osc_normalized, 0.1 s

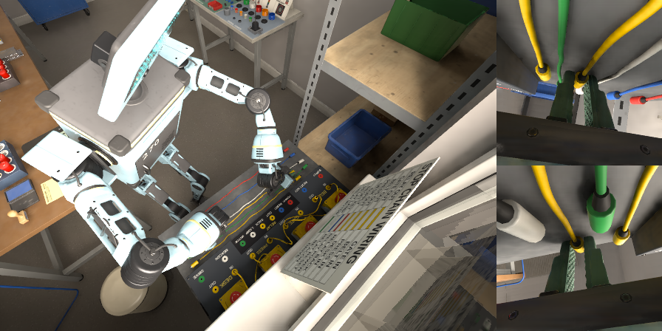R 354 -286 15, -31 -71 -64, 92 -40 0, 13. L 588 236 15, 31 71 -64, -92 40 0, 13. Base. Camera 645 -311 983, -23 44 -87, 90 44 -1

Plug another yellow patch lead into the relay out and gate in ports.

[0.009, 0.012, 0.035, 0.022, -0.022, -0.015, 1.00, 0.002, -0.009, 0.029, -0.028, -0.002, 0.014, 0.99, 0.000, 0.000, 0.000]
